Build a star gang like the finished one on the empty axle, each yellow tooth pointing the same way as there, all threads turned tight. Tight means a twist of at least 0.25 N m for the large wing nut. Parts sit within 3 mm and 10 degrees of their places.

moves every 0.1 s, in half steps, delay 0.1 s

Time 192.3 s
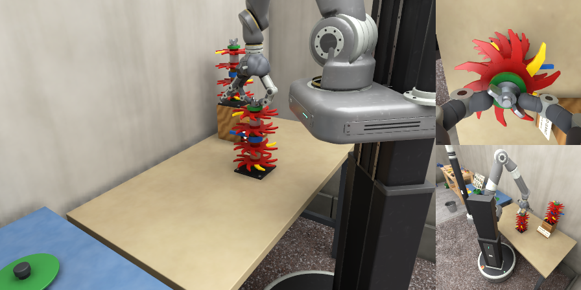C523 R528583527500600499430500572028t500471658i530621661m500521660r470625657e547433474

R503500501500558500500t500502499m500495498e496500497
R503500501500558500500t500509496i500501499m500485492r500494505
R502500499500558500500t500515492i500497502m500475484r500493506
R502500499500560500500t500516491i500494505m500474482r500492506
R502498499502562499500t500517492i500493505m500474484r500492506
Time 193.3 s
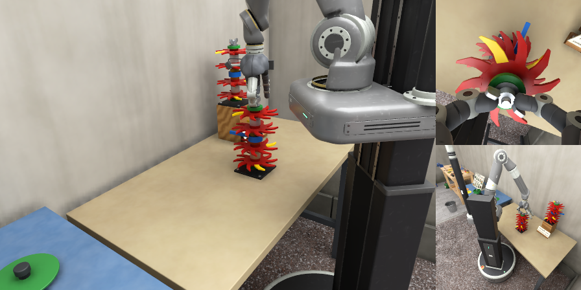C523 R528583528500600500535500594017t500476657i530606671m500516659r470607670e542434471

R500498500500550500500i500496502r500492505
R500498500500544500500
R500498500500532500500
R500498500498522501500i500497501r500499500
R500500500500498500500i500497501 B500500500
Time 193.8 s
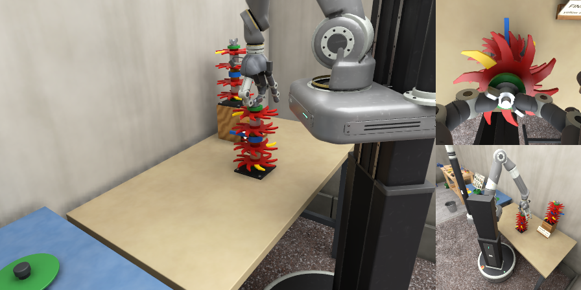C523 R528583527500600501565500576017t500476657i530600674m500516659r470598676e540435470

Ri500496502
Ri500496502r500498501
hold
hold
R500498500498494501500t500514493m500478487
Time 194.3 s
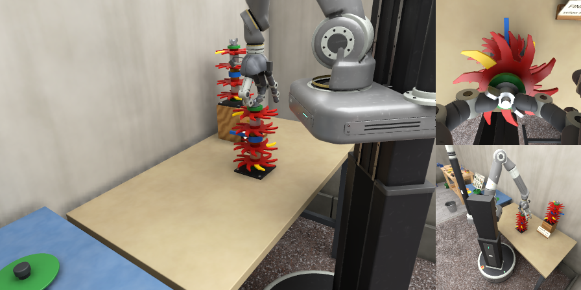C523 R529583527500600501563500578017t500476657i530595676m500516659r470596676e540434470

R500498500497486499500t500505498i500501500m500491496
R500496500497484499500t500499500m500500501r500501499
R500494500500484500500t500498500m500502500
R500488500501486502500t500497499m500502499
R500478500500490500500t500496500m500503499
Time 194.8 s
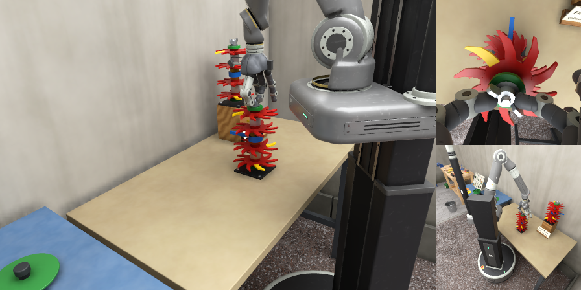C523 R529582528500600500552500585021t500474657i530596676m500518660r470596676e542434470

R500462500500494500500t500490500i500513493m500513500r500512494
R500446500t500487507i500520488m500519507r500520488
R500430500t500490506i500519488r500519488
R500418500i500514489r500515489
R500420500i500507494m500503501r500510492
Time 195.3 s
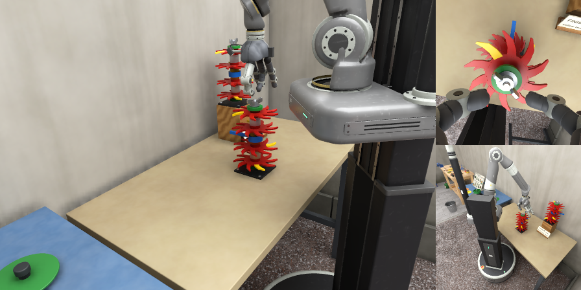C523 R528568528499600500549500587052t500461662i530616664m500536666r470616664e555429460

R500430500i500505496
R500448500i500503497m500501500r500504497
R500468500i500505496
R500484500t500499500i500505496
Ri500505496
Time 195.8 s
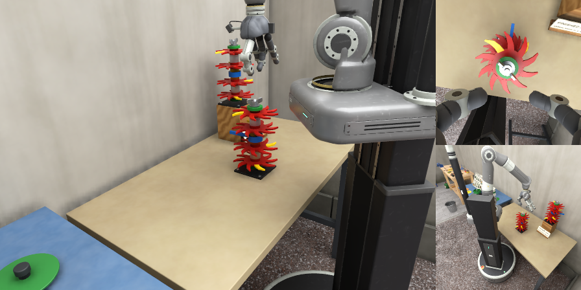C523 R529553527499600500549500587055t500460664i530619662m500538666r470625657e565427455

Ri500504496
hold
Ri500503497
hold
hold
Ri500505496
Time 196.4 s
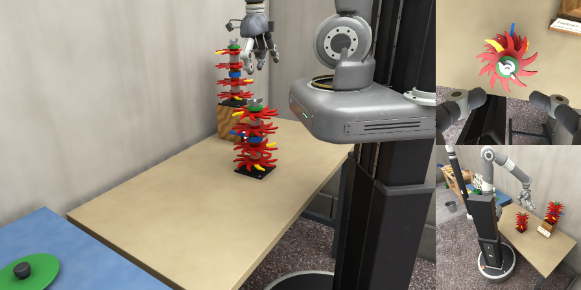C523 R529553527500600500549500587056t500459664i530622660m500538666r470625657e565427455

hold
Ri500502498
hold
hold
hold
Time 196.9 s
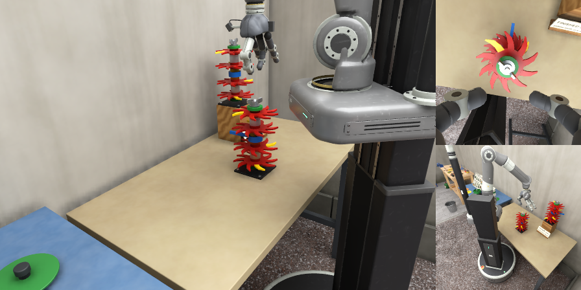C523 R529553527500600500549500587056t500459664i530625657m500538666r470625657e565427455

hold
hold
hold
hold
hold
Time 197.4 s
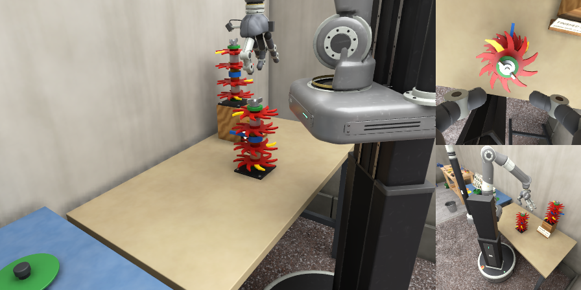C523 R529553527500600500549500587056t500459664i530625657m500538666r470625657e565427455

done
